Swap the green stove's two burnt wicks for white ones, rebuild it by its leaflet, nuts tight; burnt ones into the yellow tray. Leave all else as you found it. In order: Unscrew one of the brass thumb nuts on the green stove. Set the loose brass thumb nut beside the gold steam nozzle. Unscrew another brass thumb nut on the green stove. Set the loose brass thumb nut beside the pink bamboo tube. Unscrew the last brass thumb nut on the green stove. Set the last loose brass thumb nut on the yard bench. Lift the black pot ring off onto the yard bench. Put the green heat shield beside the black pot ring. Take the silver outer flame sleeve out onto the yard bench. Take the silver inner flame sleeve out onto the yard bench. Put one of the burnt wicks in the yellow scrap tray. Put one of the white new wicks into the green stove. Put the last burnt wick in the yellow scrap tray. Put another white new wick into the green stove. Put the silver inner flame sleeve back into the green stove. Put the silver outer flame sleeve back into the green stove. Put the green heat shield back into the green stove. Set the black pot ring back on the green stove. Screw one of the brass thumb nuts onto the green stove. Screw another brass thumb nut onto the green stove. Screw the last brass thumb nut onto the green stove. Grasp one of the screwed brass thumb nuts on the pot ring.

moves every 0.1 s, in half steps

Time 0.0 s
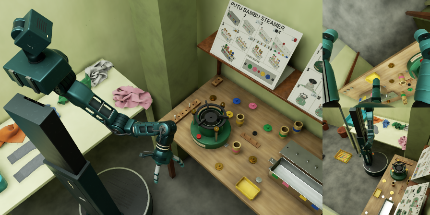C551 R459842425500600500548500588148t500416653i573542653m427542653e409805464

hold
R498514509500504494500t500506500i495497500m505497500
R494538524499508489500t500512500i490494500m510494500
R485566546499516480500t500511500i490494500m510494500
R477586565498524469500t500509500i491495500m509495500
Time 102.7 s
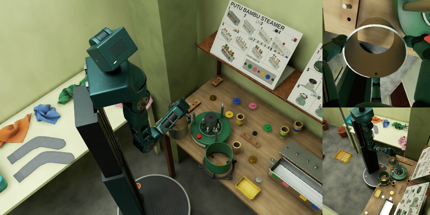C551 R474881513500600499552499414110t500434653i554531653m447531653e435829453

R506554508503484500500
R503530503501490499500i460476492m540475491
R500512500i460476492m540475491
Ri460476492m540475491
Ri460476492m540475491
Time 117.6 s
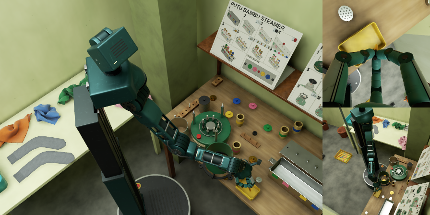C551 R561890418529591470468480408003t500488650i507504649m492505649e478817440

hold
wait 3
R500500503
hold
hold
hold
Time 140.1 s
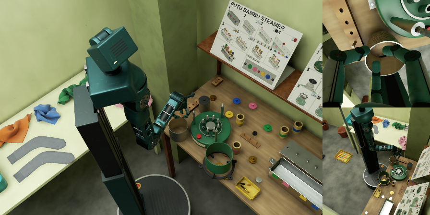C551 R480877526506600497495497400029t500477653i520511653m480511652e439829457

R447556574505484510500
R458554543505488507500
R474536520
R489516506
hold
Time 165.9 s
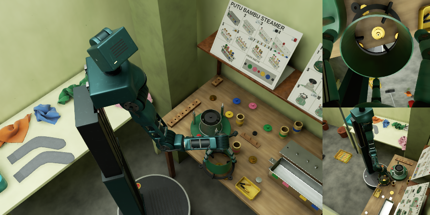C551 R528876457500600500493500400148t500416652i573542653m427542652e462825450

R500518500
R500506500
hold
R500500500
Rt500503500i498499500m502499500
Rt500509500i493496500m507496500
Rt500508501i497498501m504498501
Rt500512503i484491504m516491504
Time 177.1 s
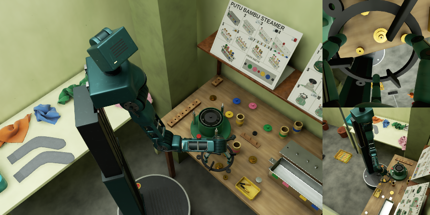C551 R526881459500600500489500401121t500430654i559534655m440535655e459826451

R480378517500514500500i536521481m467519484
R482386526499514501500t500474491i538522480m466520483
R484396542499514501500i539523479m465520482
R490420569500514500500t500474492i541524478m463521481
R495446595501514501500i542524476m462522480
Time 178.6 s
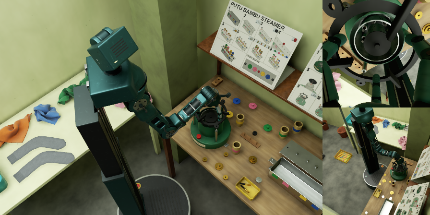C551 R522858514500600499461499408121t500431653i559534655m440535655e462824468

hold
hold
hold
Rt500473491
hold
hold
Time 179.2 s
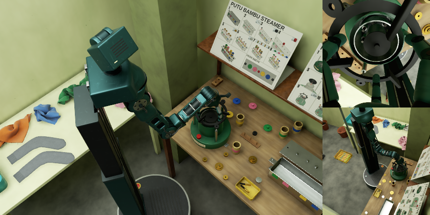C551 R522858514500600500461500408121t500431653i559534655m440535655e461824468

hold
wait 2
R500498497
R500502497
R500508497
R499512499
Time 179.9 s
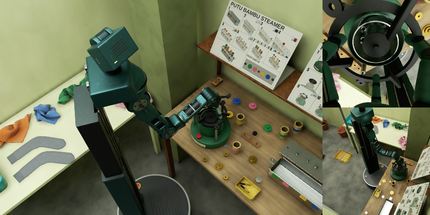C551 R523860514500600500461500408121t500431653i559534655m440535655e461824467

R499514499
R499514499
R500508500
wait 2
R499494499
hold
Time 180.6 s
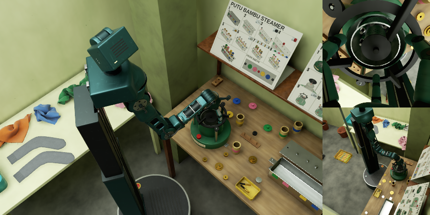C551 R523863514500600500461500408121t500431653i559534655m440535655e460824467

hold
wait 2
R500506500
R500516500
R499520499
R499518499
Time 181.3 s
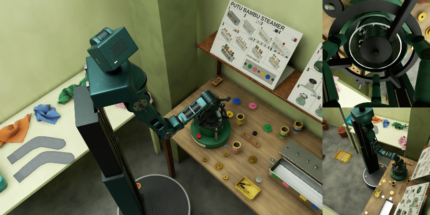C551 R522866514500600500461500408121t500431653i559534655m440535655e459825467

R499510499
hold
hold
R500506500
hold
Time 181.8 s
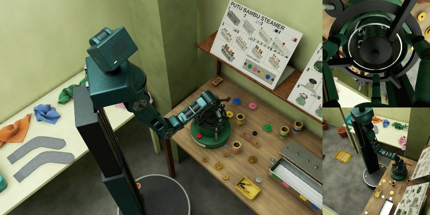C551 R522867514500600498461498408121t500431653i559534655m440535655e460824467

hold
hold
Rt500498499i512507495m488507495
R499504499t500508499i499500497m501500497
Rt500510500i496498498m504498498
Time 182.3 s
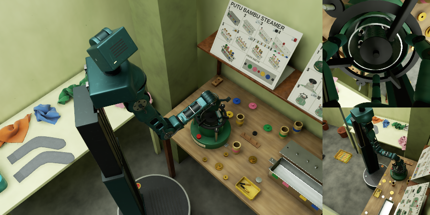C551 R522867514500600499461499408120t500432652i559534653m440535653e460825467

Rt500510500i492496499m508496499
Rt500507500i490494500m510494500
R500496500i490494500m510494500
R500474500t500504500i489494500m510494500
R500452497500502500500t500504500i490494500m510494500
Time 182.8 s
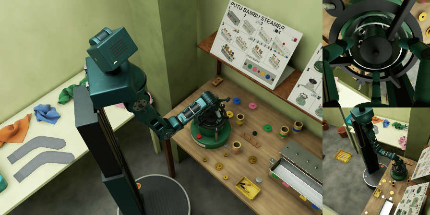C551 R522865514500600500461500408092t500444652i546527652m453527652e460825467

R496444486500504500500t500506500i490494500m510494500
R494452468500506500500t500507500i490494500m510494500
R485474433500510500500t500510500i490494500m510494500
R479496403500512500500t500512500i490494500m510494500
R474518385499514501500t500512500i491495500m511494500
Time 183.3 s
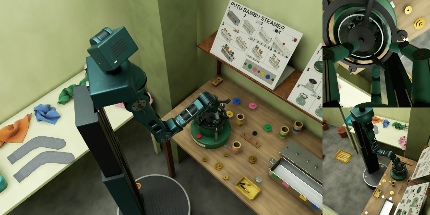C551 R520856501501600500454501411060t500457653i531518653m468518653e456826462

R474534385499514501500t500512500i496497500m504497500
R473556398499510501500t500511500i496498500m504497500
R476578414499506501500t500518494i476486489m523487489
R479598433t500501500i498499500m502499500
R483608447499498499500t500498501
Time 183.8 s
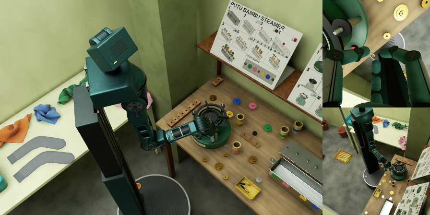C551 R513870477500600500448500415022t500477650i515509648m484509648e440829454

R485614457
R487610464499496499500
R491588474
R495562482
R498532490
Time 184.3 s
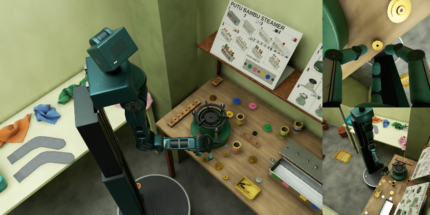C551 R510897467500600500450500414039t500472652i524514652m476514652e436829454

hold
hold
hold
R500516500
R500532500
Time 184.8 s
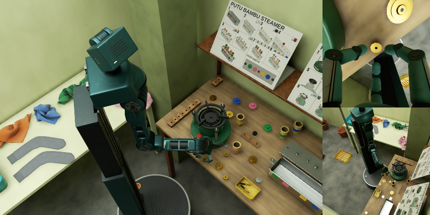C551 R510901467500600500450500414039t500472652i524514652m476514652e436829454

R501538501
R501534501
R500530500
R499522499
R500512500
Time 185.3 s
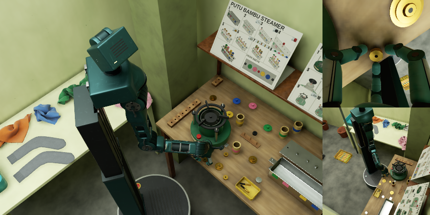C551 R510909467500600500450500414039t500472652i524514652m476514652e439829454

hold
R500500500
hold
Rt500502500i498499500m502499500
Rt500508500i493496500m507496500
Rt500512500i490494500m510494500
Rt500504499i495497498m505497498
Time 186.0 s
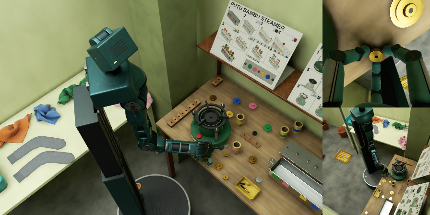C551 R510909467500600500450500414027t500479652i519511653m481511653e439829454

Rt500509496i488493494m512493494
Rt500514493i482489489m518490490
R500496500t500515493i481489490m518489490
R500480500500492500500i482490490
R500458503500486500500
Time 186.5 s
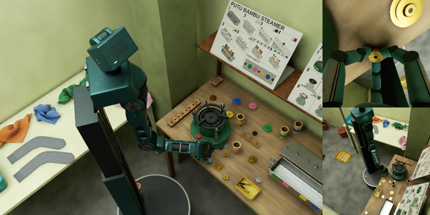C551 R510907467500600500451500413021t500480652i516509651m484509651e439829454

R499428513500478500500t500515493i483490490m516490491
R496404523501472501500m516490491
R493392532501470501500
R494388537500470500500
R495390544499472501500
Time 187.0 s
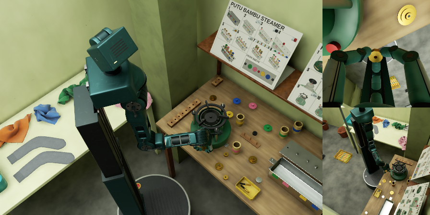C551 R509886472501600500471500404020t500480652i516509651m484509651e438829454

R497392551500472503500
R499398561500474503500i484489490m516490491
R497404570501474501500i484489490m516490491
R490420583501470501500i484489490m516489491
R482438594501466501500i484489490m516489491
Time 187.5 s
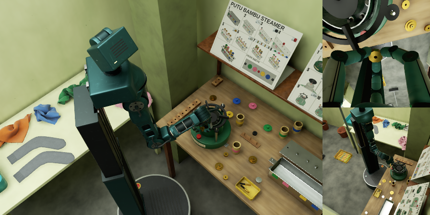C551 R508858490501600500498500400020t500480652i516509651m484509651e449828457

R473456605499462501500i484489490m516489491
R468470608500460500500i484488490m515489491
R466482607501460501500i484488490m515489491
R467492597501460501500i484488490m515489491
R477508568501462501500i484488490m515489491
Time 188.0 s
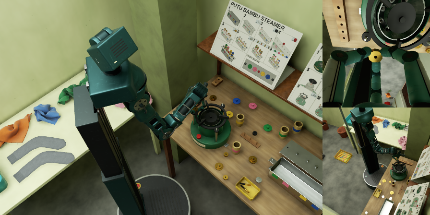C551 R500850517501600499533499406020t500480652i516509651m484509651e458825468

R488518537501470501500i484488490m515489491
R495514514501482501500i484488490m515489491
R499506504i484488490m515489491
Ri485488490m515489491
Ri485488490m515489491
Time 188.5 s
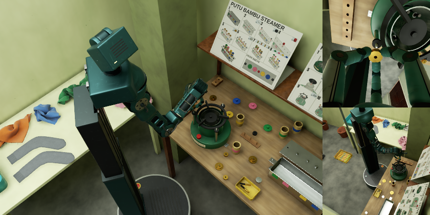C551 R498853522500600500547500412020t500480652i516509651m484509651e459824471

R501502499t500515492i485488490m515488491
R501514499i485487490m515488491
R503526497i485487491m515488492
R501530496i485487491m515488492
R501526499t500515493i485487491m515488491
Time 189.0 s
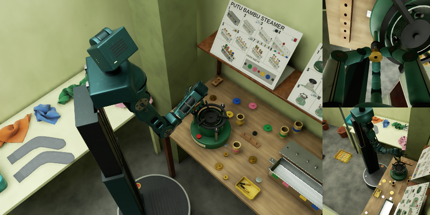C551 R499858521500600499546500411021t500481651i516509651m484509652e458825469

R500520500i485487490m515488491
R500516500i485487490m515488491
R500510500i485487490m515488491
Ri485487491m515488491
Ri485487491m515487491
